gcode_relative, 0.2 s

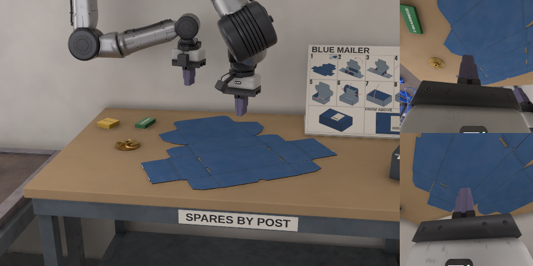R 216 -286 153, 1 0 -100, -44 90 0, 0. L 236 -16 179, 0 0 -100, 44 -90 0, 0. Base. Camera -726 -1319 622, 57 74 -36, 79 -61 -1

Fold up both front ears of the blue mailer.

T1 G91 G1 X0.0 Y0.0 Z0.0 A0.0 B0.0 C0.0 S0.4
T2 G91 G1 X0.0 Y0.0 Z0.0 A0.0 B0.0 C0.0 S0.1
M100 (base) 36.8 -38.8 6.8
